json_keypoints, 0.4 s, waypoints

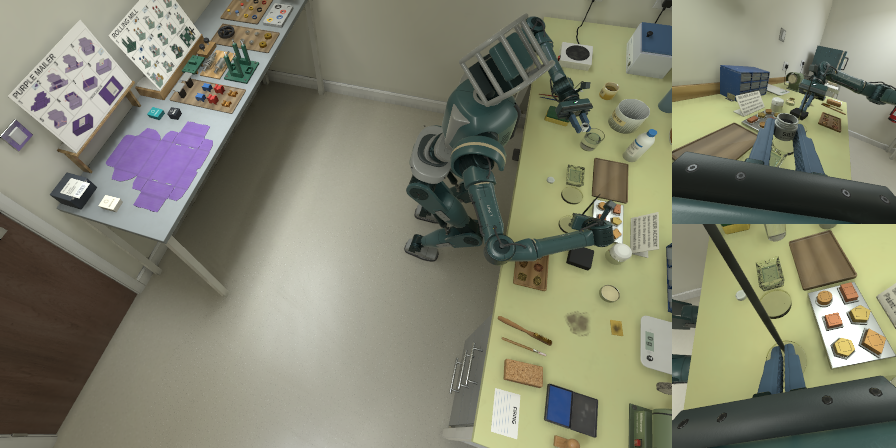R 453 -244 889, 1 70 -71, 100 -1 0, 5. L 401 85 976, 43 -90 -6, -90 -43 0, 24. Base. Camera -56 -1132 2184, -22 42 -88, 94 32 -8
{"right": {"points": [452.3, -328.9, 974.5, 441.0, -244.3, 889.2, 465.7, -244.5, 889.3]}, "left": {"points": [349.4, 193.5, 982.5, 380.8, 75.8, 975.5, 420.9, 94.9, 975.5]}, "base": [0.0, 0.0, 0.000]}

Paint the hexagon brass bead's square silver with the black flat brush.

{"right": {"points": [525.1, -335.2, 980.9, 515.9, -250.5, 895.8, 535.9, -250.7, 895.8]}, "left": {"points": [349.5, 193.4, 982.1, 391.9, 80.9, 975.2, 410.1, 89.6, 975.2]}, "base": [0.1, 0.2, 0.000]}
